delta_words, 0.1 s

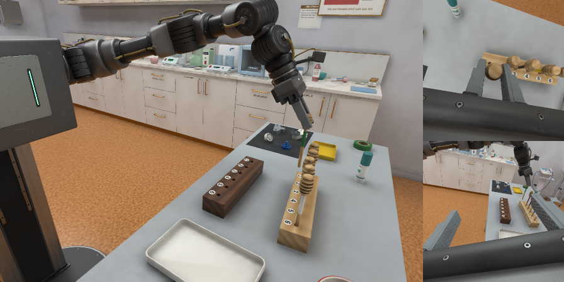R -266 67 241, 52 12 85, 81 -40 -44, 110. L 250 206 583, 50 83 -24, -44 1 -90, 24. Camera 1265, 1 42 91, 100 -3 0

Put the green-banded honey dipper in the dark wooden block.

R up 1 away 2 tipaway 0 L left 43 up 2 away 29 cw 2 tipleft 1 close 24
